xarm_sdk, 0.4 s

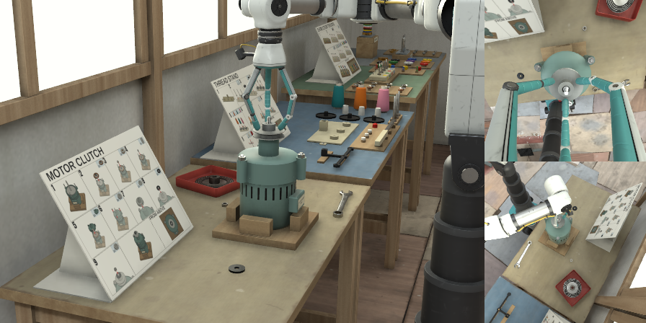R 479 -193 281, -1 0 -100, -67 -75 0, 51, tips 0 -32 199, 28 16 199, -27 16 199. Base. Camera 59 1417 696, 28 -91 -29, -96 -29 1
arm.set_servo_cartesian([479.4, -193.4, 281.2, -180.0, 0.4, -41.8])
arm.set_gripper_position(249)
arm.move_thumb(0.0, -32.1, 199.3)
arm.move_index(27.8, 15.9, 199.3)
arm.move_middle(-27.4, 16.2, 199.3)
base.move(0.0, 0.0, 0.0)

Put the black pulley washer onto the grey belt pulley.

arm.set_servo_cartesian([479.7, -193.9, 307.2, -180.0, 0.4, -41.8])
arm.set_gripper_position(184)
arm.move_thumb(0.0, -28.1, 198.8)
arm.move_index(22.8, 12.9, 198.2)
arm.move_middle(-22.4, 12.7, 198.3)
base.move(0.0, -0.1, 0.0)
